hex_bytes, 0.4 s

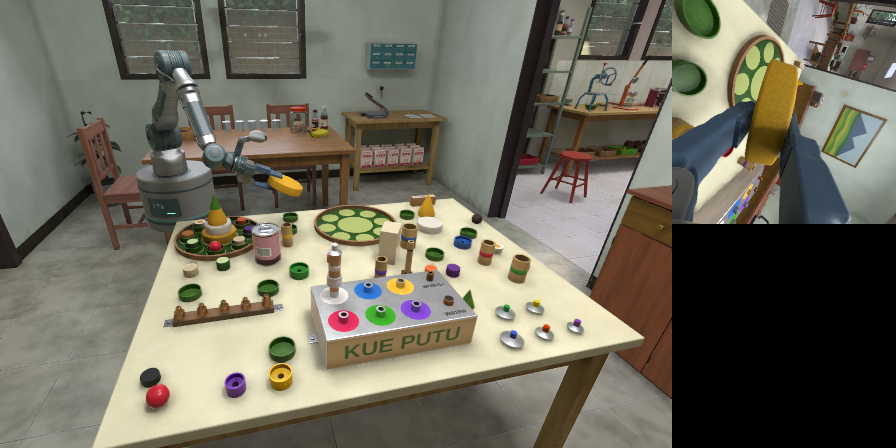R -217 454 1301, 89 39 23, 38 -92 10, 35. Base. Camera 694, 1 45 89, 100 -1 0

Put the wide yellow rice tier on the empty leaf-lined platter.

8058027FF8008008009F47C18D27FE
